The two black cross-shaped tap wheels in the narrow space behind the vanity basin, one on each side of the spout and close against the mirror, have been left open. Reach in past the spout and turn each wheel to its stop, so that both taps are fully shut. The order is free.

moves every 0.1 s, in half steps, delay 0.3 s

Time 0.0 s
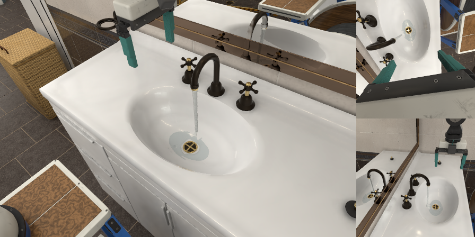C547 R480582378500600500435500424110

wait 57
R506500517500496500460
R514504538500490500460
R524512560500482500460
R530520577500478500500
R534530588500476500500
R536538590500474500481
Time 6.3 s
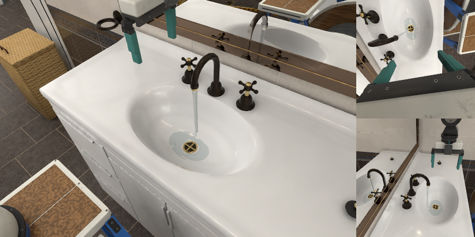C547 R482583384500600500439500421110

R534548588500472500500
R532556584501472499500
R532560581503474500500
R530566577503474500500
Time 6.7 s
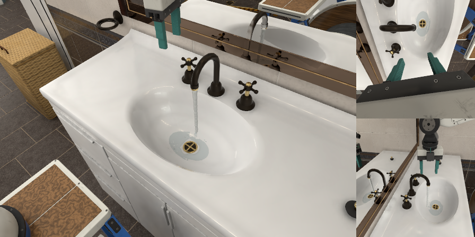C547 R489590403500600499456499410061

R528574570501472499500
R525578561500474500500
R518582546500480500500
R511580529501484499500
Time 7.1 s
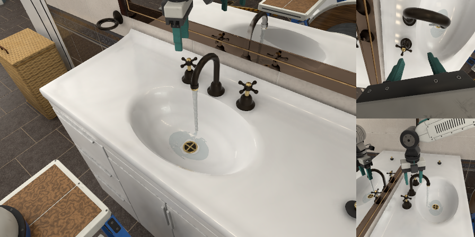C547 R496604421500600500476500403061

R505568513
R501556501
R500540500
R500526500
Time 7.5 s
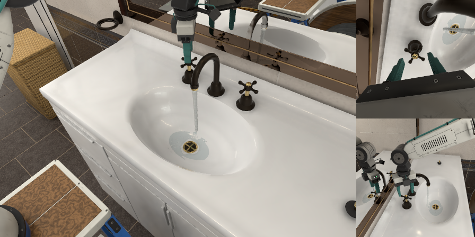C547 R500622430500600500490500400061

R500512500
hold
hold
R499500499500500500460
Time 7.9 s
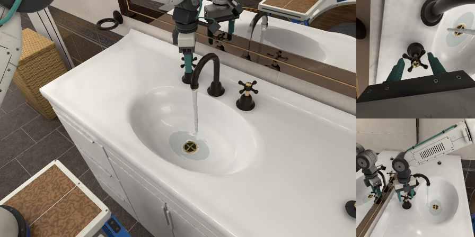C547 R500630430500600500490500400061

R499500499500500500460
R500500500500500500460
R501500499500500500460
R501500499500500500486
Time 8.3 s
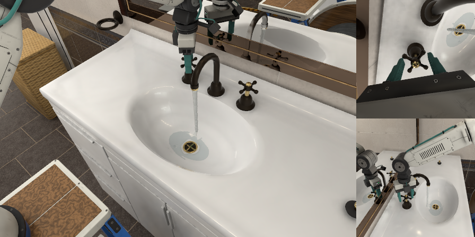C547 R500630430500600500490500400061

hold
R503500500
hold
hold
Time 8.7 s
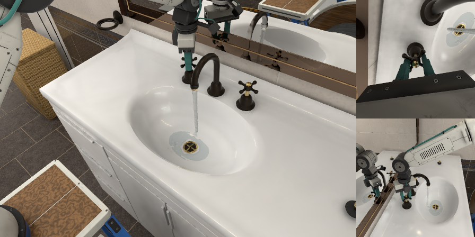C547 R499630430500600500490500400030

hold
hold
R503500500500518500500
R503500500500540500500
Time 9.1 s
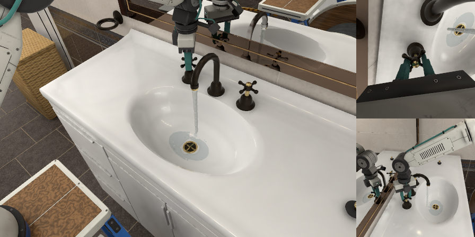C547 R499630430500600500490500400030

R503500500500568500500
R503500500500588500500
R503500500500596500500
R503500500500600500500
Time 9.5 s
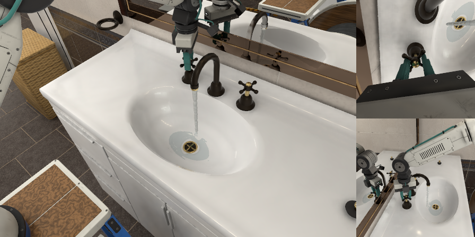C547 R499630430500600500471500404030

R503500500500602500500
R503500500500600500500
R503500500500600500500
R503500500499602499500
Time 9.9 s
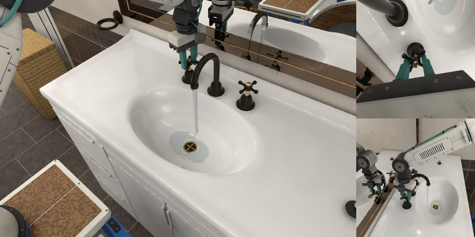C547 R499630430500600500415500447030

R503500500499602499500
R503500500499600499500
R503500500499600499500
R503500500499596499500
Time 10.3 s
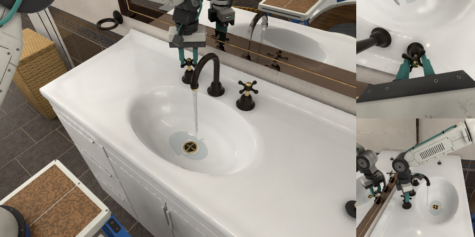C547 R499630430499600500402499519030

R503500500499582499500
R503500500499566499500
R503500500499546499500
R503500500499530499500
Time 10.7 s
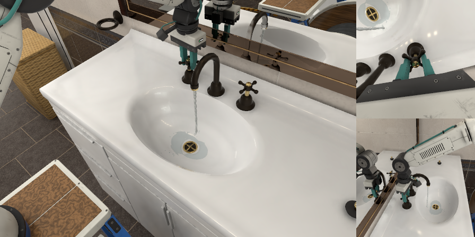C547 R499630430499600500437499578030

hold
hold
R503500500500512500500
hold
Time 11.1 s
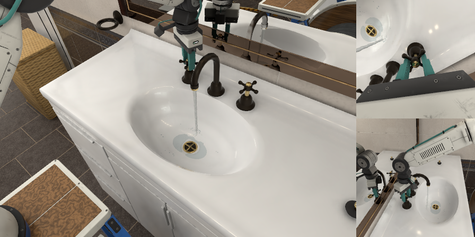C547 R499630430500600500459500591030

R503500500500512500530
R503500500500510500500
R503500500500506500500
hold
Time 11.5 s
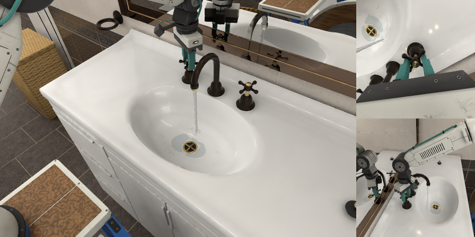C547 R499630430500600500459500591030

hold
hold
R499496499
R499478499
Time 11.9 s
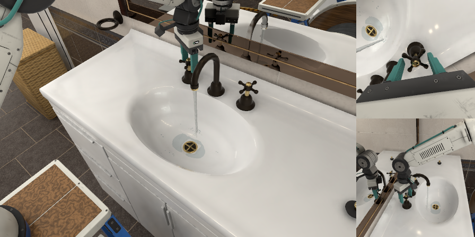C547 R500631430500600500461500592060

R500458500500498500500
R503432497500490500500
R508412494500480500500
R521406484500472500500
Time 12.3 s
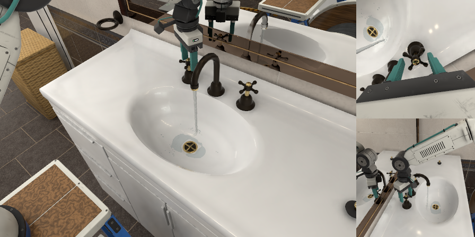C547 R500627430500600500461500592060

R533414473500466500500
R546426458500462500500
R557438449499462499500
R566456443499462499500
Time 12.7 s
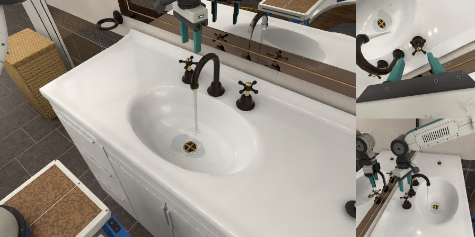C547 R503609427500600500446500584060

R570474439499462501500
R574492437499464501500
R574508437500464500500
R572526439500462500500
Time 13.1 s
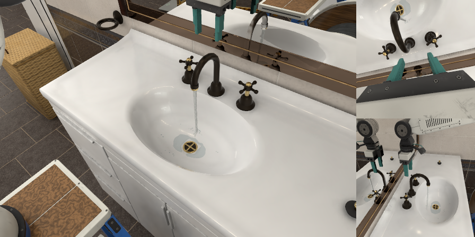C547 R516596416500600500424500565060

R567542442500462500500
R556564451500462500500
R544576461500464497500
R529586478499468499500
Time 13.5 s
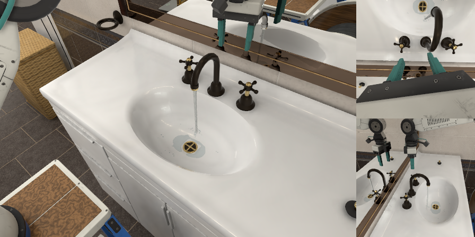C547 R532600402499600500408499540060

R515584487500472500500
R505576494500484500500
R501562499
R500544500
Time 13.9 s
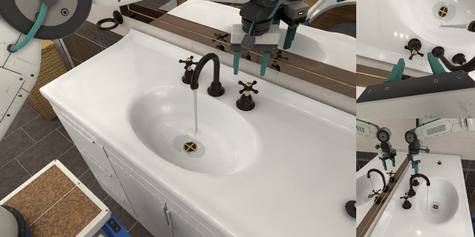C547 R541617395500600500401500515060

R500528500
R500512500
hold
hold
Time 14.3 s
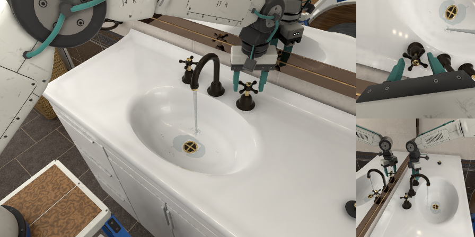C547 R541630394500600500401500510060

R500500500500498500460
R500500500500498500460
R500500500500500500460
hold
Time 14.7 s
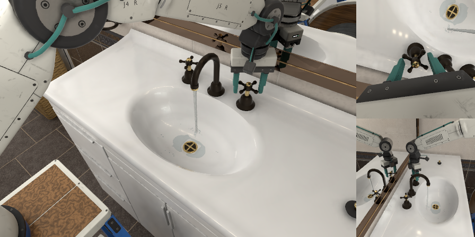C547 R541631394500600500401500510060

R500500500500500500471
hold
hold
hold
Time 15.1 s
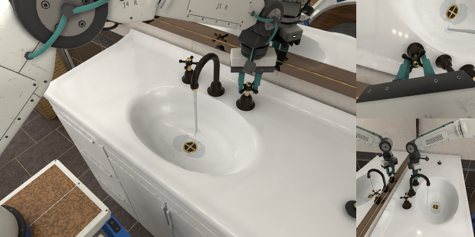C547 R541631394500600500400500510030

hold
hold
R500500500500520500500
R500500500500542500500
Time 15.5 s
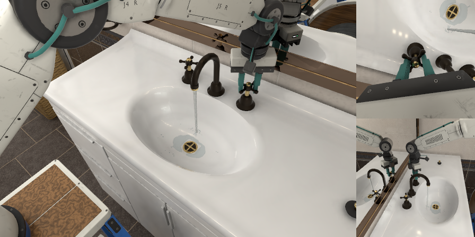C547 R541631394500600500400500510030

R500500500501566499500
R500500500501586499500
R500500500500596500500
R500500500500598500500
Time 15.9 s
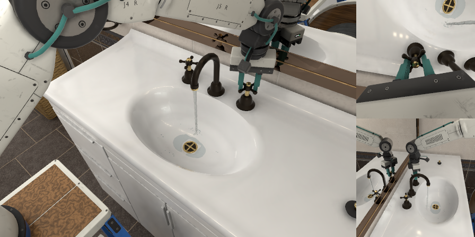C547 R541631394500600500405500530030

R500500500499600499500
R500500500499600499500
R500500500499600499500
R500500500499600499500
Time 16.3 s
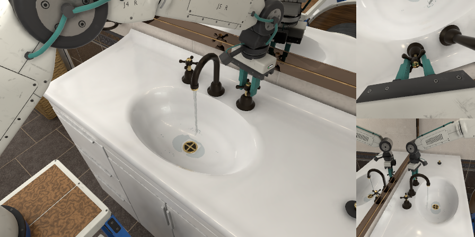C547 R541631394500600500447500585030

R500500500499598499500
R500500500499598499500
R500500500499598499500
R500500500499594499500
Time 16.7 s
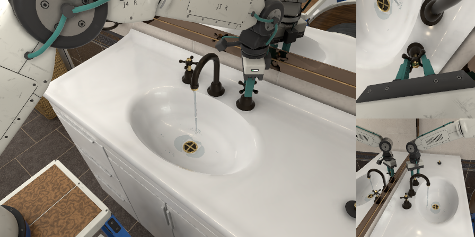C547 R541631394500600500520500598030

R500500500500580500500
R500500500500564500500
R500500500500546500500
R500500500500528500500
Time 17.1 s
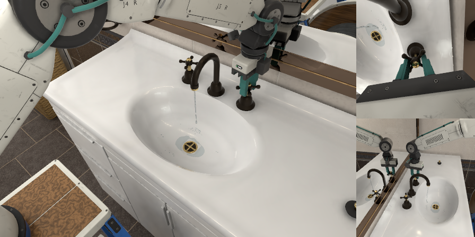C547 R541631394500600500578500562030

R500500500500514500500
R500500500500512500500
hold
hold
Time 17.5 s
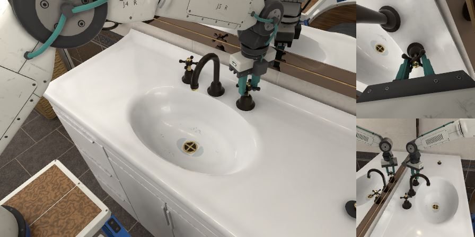C547 R541631394500600500591500541030

R500500500500508500531
R500500500500506500500
hold
hold
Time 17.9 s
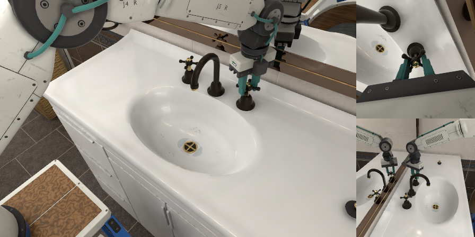C547 R541631394500600500591500541030

R499498499
R499494499
R500482500
R501464499
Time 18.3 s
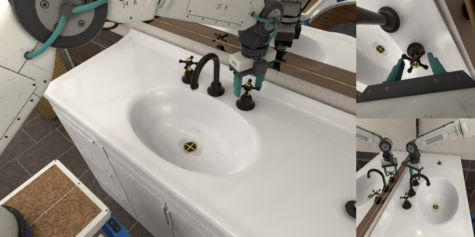C547 R541631394500600500592500539061

R498440496
R494420492500500500540
R482412481500500500540
R470416464500500500540
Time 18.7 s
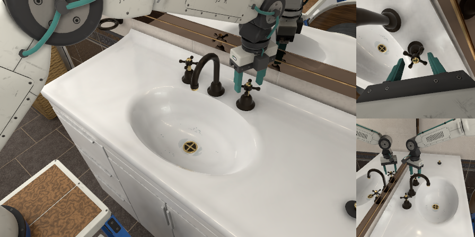C547 R541625394500600500592500538061

R457428449500500500540
R449442440499500501537
R449456440
R454470444
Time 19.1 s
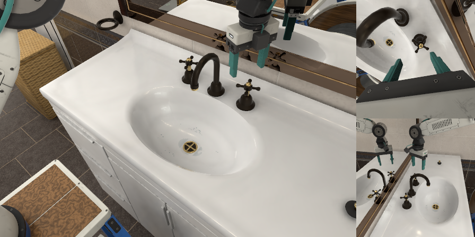C547 R536606388500600501592499538088

R464482459
R478490474
R488496486
R497498494
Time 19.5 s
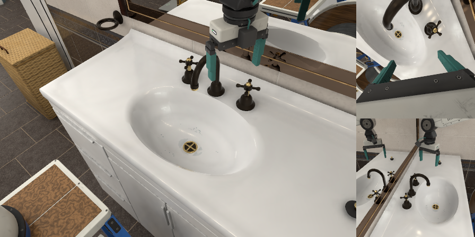C547 R526598376500600500592500538110

hold
hold
hold
hold
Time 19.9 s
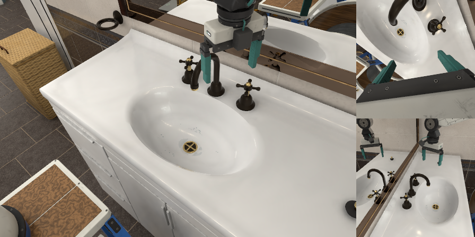C547 R523597373500600500592500538110

hold
hold
hold
hold
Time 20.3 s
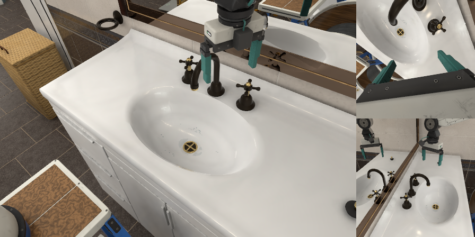C547 R524597373500600500592500538110

hold
hold
hold
hold
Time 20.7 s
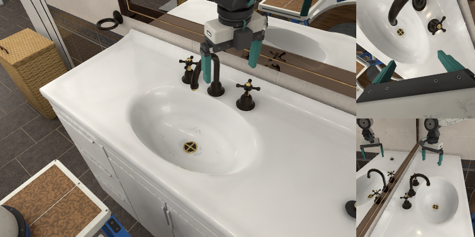C547 R524597373500600500592500538110

hold
hold
hold
hold
